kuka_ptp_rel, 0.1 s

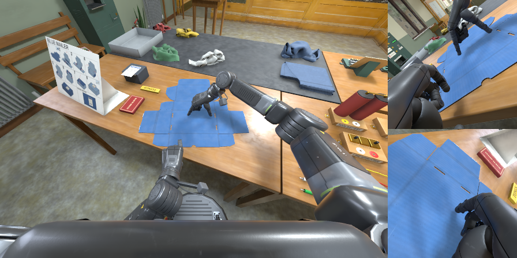R joints 69 20 -69 66 94 -67 -52, 541 -29 32, -1 0 -100, 4 100 0, 72, tips 15 -12 123, 15 106 124, 6 44 74, -10 40 66, -21 39 60. L joints -10 16 -52 139 -48 -76 46, 310 60 32, 44 0 -90, -90 0 -44, 36, tips 16 -12 111, 15 -82 113, 6 -44 75, -10 -40 67, -21 -39 60. Torso joints 288. Base. Head 0 53. Camera 86 0 548, 57 0 -82, 0 -100 0

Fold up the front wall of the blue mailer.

R: PTP_REL {A1 -0.51, A2 -0.49, A3 0.05, A4 -1.22, A5 -0.08, A6 0.33, A7 -1.04}
R: GRIP(71.9)
L: PTP_REL {A1 -0.05, A2 0.05, A3 -0.03, A4 -0.04, A5 -0.06, A6 0.05, A7 0.10}
